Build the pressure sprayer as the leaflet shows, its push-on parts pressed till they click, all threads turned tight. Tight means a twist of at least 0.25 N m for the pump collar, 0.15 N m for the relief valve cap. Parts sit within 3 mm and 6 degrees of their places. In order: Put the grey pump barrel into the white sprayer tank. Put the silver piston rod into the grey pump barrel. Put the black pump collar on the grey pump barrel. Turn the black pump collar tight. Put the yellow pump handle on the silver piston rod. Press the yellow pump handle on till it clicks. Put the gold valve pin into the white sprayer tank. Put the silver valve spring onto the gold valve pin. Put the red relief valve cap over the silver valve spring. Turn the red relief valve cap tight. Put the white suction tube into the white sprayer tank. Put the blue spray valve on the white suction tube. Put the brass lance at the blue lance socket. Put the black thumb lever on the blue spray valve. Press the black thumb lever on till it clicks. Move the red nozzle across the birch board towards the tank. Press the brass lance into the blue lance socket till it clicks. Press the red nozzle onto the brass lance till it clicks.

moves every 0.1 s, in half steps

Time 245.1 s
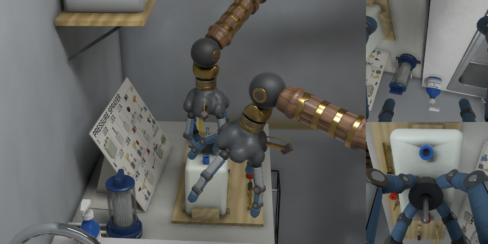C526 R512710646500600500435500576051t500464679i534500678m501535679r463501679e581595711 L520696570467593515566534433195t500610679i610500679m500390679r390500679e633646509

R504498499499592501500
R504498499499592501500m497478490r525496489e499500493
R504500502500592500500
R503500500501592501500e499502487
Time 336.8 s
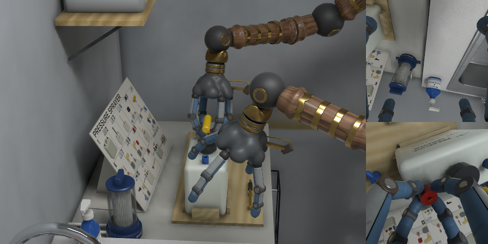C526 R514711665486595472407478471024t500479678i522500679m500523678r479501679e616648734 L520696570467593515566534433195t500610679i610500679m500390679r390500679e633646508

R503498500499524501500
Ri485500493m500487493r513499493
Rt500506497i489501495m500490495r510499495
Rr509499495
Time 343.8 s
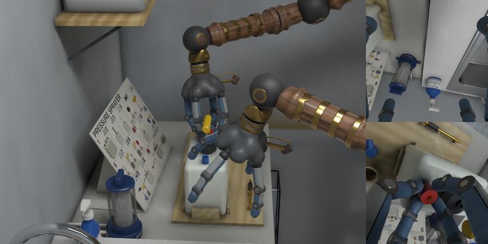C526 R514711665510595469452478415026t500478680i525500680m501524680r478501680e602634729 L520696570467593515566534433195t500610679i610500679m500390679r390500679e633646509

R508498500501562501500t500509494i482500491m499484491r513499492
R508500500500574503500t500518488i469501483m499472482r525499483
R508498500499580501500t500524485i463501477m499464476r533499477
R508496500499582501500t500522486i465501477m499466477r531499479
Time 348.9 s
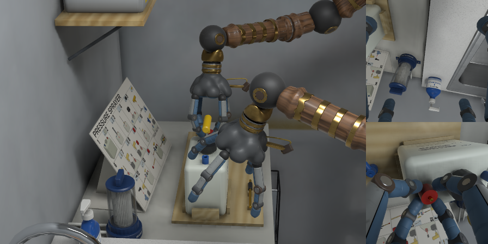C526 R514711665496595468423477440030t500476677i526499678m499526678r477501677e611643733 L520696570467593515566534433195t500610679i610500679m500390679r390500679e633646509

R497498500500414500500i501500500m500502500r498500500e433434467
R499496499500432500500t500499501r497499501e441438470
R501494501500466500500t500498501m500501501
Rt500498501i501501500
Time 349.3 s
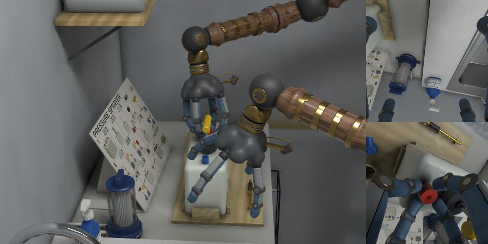C526 R513711665512595470459477412033t500475678i527499678m500527678r474500678e601632728 L519696570467593515566534433195t500610679i610500679m500390679r390500679e633646509

Rt500498501
Rr499500501
hold
Rt500502500i499500500m500498500r501500500
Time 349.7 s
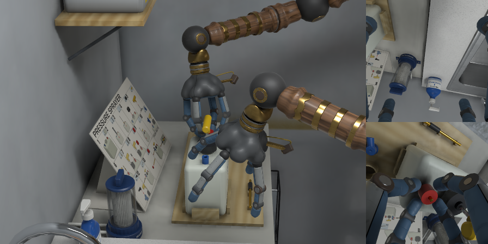C526 R514711665512595470459477412035t500473679i528500678m500528679r473500679e601632729 L520696570467593515566534433195t500610679i610500679m500390679r390500679e633646509

Rt500505500i496500501m500495500r505500500
R503500500501502499500m500495500
R506500500501506499500t500505500i496500500m500494500r505500500
R506498500500510500500t500500499i494500500m500499500r505500500
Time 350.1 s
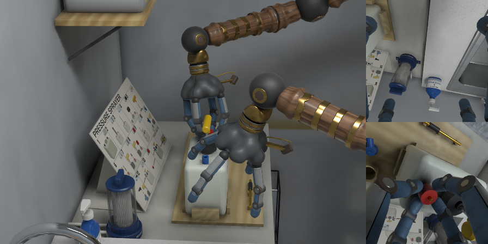C526 R514711665512595470458478412028t500477679i525500680m500524679r476500679e601632728 L520696570467593515566534433195t500610679i610500679m500390679r390500679e633646509

R506498500499530501500t500501499i498500499m500498499r502500499
R507500502501552501500t500509495i487500493m500486492r513500493
R508500503501568501500t500518491i475501485m500474485r525499485
R508498500499578501500t500523486i466501477m500466477r533498477e546542525
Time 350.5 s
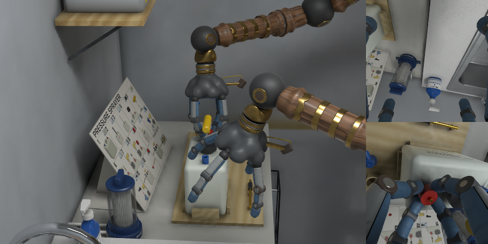C526 R514711665500595469430478432023t500479678i523500679m500522678r479501678e608639733 L520696570467593515566534433195t500610679i610500679m500390679r390500679e633646509

R508496500499582501500t500522487i467501478m500467478r532498479
R507496499499580501500
R506496500499556501500
R503496500499524501500m499467478r531497479
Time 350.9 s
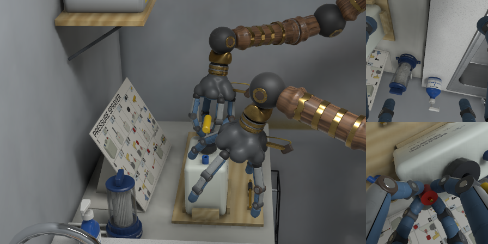C526 R514711665483595473405477479022t500480677i522499678m501522678r480502678e617648735 L520696570467593515566534433195t500610679i610500679m500390679r390500679e633645509

hold
hold
R504496502499498501500t500519489i470502481m499470481r528497482
R504496502499494501500t500509496i486501493m499486493r513499493
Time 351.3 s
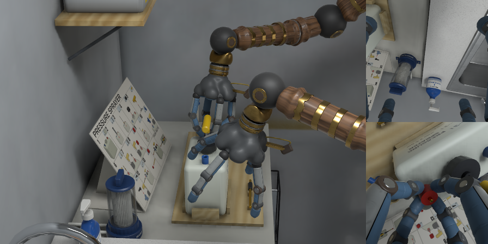C526 R514711665483595473405477481022t500480677i522499678m501521678r480502678e618648735 L520696570467593515566534433195t500610679i610500679m500390679r390500679e633646509

R504494502500484500500t500499500i500499500m501500500r500501500
R501494501500472500500t500499500i501500500m500501500r499500500
R500496503497448500500t500498499i501500499m501501499r499500499
R500498503497426500500t500499499i501500499m501502499r499500499
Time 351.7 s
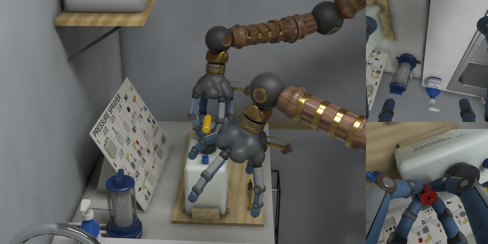C526 R514711665490595470412477458027t500477678i524500679m500524679r477501679e614645735 L520696570467593515566534433195t500610679i610500679m500390679r390500679e633646509

R499498501500416500500t500498499i502499499m501502499r498501499
R499498499500414500500t500498500i502499500e433432470
R499496499500422500500t500499500i502499500m501501500
R501496501500452500500i501500500m500501500r499500500
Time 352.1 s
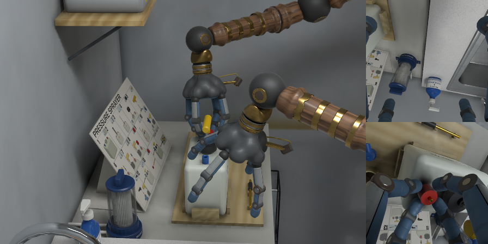C526 R514711665508595469447477418031t500475677i526499678m501526678r476501678e601632730 L520696570467593515566534433195t500610679i610500679m500390679r390500679e633645509

Rt500499501m500501500r498499501
Rr498499501
Rt500498501i501501500m499501500r498499501
Rm499501501
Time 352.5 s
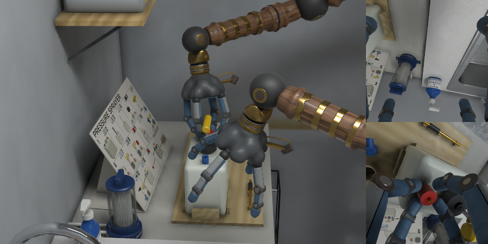C526 R514711665512595470459477412033t500474678i527499678m501527678r474501678e600631729 L520696570467593515566534433195t500610679i610500679m500390679r390500679e633645509

hold
R501498499t500504500i496500500m500496500r504500500
R500496500m500495500
R501496501500502500500t500504500m500495500r505500500
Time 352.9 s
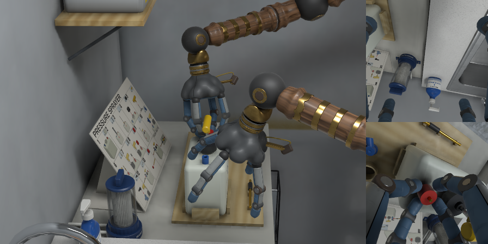C526 R514711665512595470459477412029t500476679i525500679m500525679r476500679e600631728 L520696570467593515566534433195t500610679i610500679m500390679r390500679e633645509

R504496502500506500500t500499500i496500500m500495500r505500500e500496503
R506498503500522500500t500501500i499500500m500499500r500499500e508506514
R506498503500544500500t500509496i488500494m500487493r512499493
R507500502500562500500t500518490i475501485m500475484r525499484e543548519
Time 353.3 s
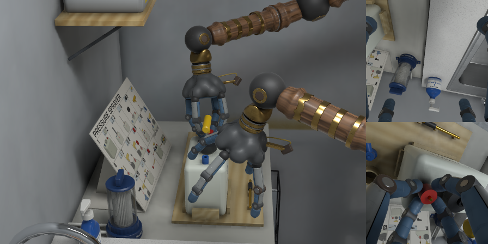C526 R514711665507595469444478420026t500477679i524499679m501523679r478500679e603633732 L520696570467593515566534433195t500610679i610500679m500390679r390500679e633646509

R510498502500574503500t500523486i466501478m499466477r532500478e556564513
R508496500500580503500t500518490i472502483m498471482r526499484
R507496499499582501500t500518489i471503481m497470480r527498483
R507496499499570501500t500518489i470504481m496469479r527496483
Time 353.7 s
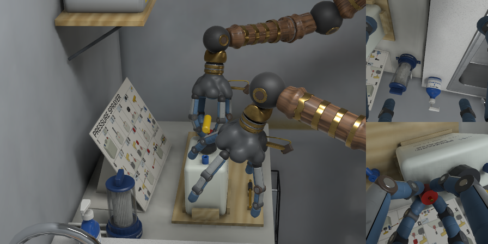C526 R514711665488595471409477465022t500480677i522497678m504522678r481503677e615646735 L520696570467593515566534433195t500610679i610500679m500390679r390500679e633645509

R506496500499538501500t500519488i468506479m494467477r528495481
Ri468507479m492467477r527493482
R501496501i468508479m491466477
hold
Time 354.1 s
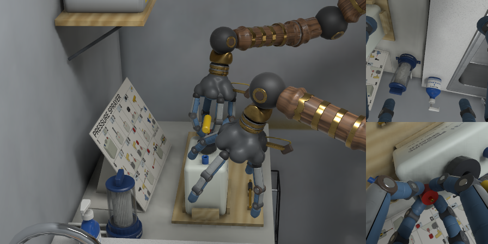C526 R514711665483595473405477480022t500480676i522496678m505522678r482504677e618649734 L520696570467593515566534433195t500610679i610500679m500390679r390500679e633646509

Ri468509479m490466477r527492482
hold
Rt500511494i480504489m496478488r517496490
R503494500500500500500t500502499i496501498m499496498r503499498
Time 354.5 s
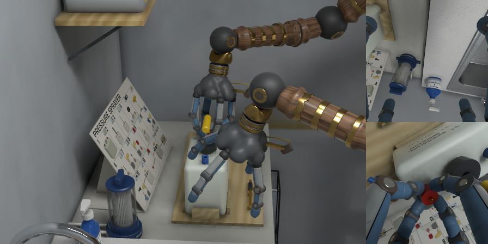C526 R514711665483595473405477479022t500480676i522496678m505522679r481504677e618649734 L520696570467593515566534433195t500610679i610500679m500390679r390500679e633646509

R503496500500494500500t500499500i501500500m500501500r499500500
R501496501499484501500t500499500i501500500m500501500r499500500
R501498501499468501500t500498499i501500499m500501499r499500499
R500498503500442500500i501500499m500502499r499500499
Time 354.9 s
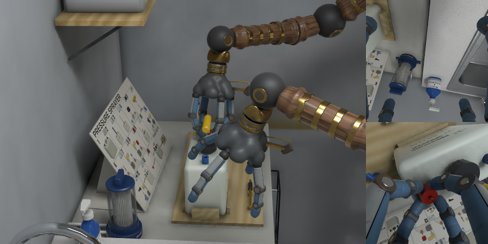C526 R514711665487595471409477466027t500477677i525496678m505524679r479504677e616647734 L520696570467593515566534433195t500610679i610500679m500390679r390500679e633646509

R499498501499422499500t500499499r499500499
R497498500499416499500e437438477
R499498499500416500500e433432470
R500496500500430500500
